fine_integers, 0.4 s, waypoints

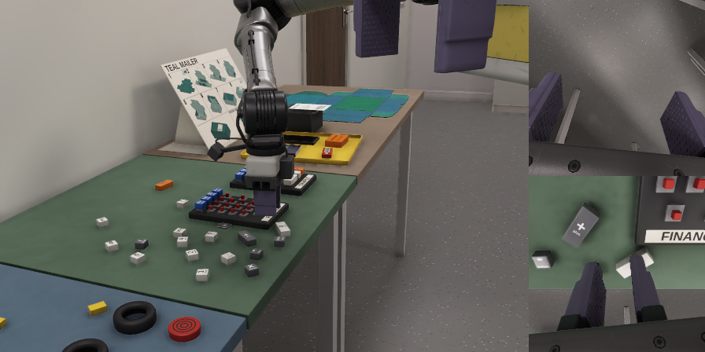R 328 -303 822, 0 -1 -100, -57 -82 0, 26. L 402 200 1155, 0 0 -100, 0 -100 0, 94. Camera 677 563 1207, -35 -88 -33, -92 38 -4
32801,-30344,82180,29925,-9378,48,2641,40195,19955,115498,-31408,-6,4,9400

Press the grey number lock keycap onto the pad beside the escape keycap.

31761,-25577,79642,30177,-8743,-53,2641,40170,19943,115455,-31416,13,0,9400
